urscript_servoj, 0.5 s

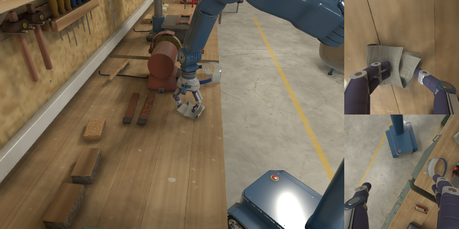R joints 127 -13 38 10 -102 -66, 621 -93 1230, -25 0 -97, 23 97 -6, 126, tips 0 -75 146, 12 74 147, -12 74 147. L joints 122 39 96 -47 -26 -139, 485 424 874, 0 0 -100, 85 52 0, 48, tips 0 33 146, 12 -32 147, -12 -32 147. Torso joints 822. Camera -186 1029 1491, 64 -49 -59, -61 -79 0
servoj([2.2143, -0.2258, 0.6601, 0.1746, -1.7747, -1.1490]) # right
rq_move(0) # right
set_thumb([0.000, -0.075, 0.146]) # right
set_index([0.012, 0.074, 0.147]) # right
set_middle([-0.012, 0.074, 0.147]) # right
servoj([2.1274, 0.6831, 1.6842, -0.8221, -0.4519, -2.4313]) # left
rq_move(158) # left
set_thumb([0.000, 0.033, 0.146]) # left
set_index([0.012, -0.032, 0.147]) # left
set_middle([-0.012, -0.032, 0.147]) # left
set_torso([0.822])

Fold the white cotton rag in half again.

servoj([2.0963, 0.6547, 1.5737, -0.6539, -0.5003, -2.5904]) # left
rq_move(156) # left
set_thumb([0.000, 0.034, 0.145]) # left
set_index([0.012, -0.033, 0.147]) # left
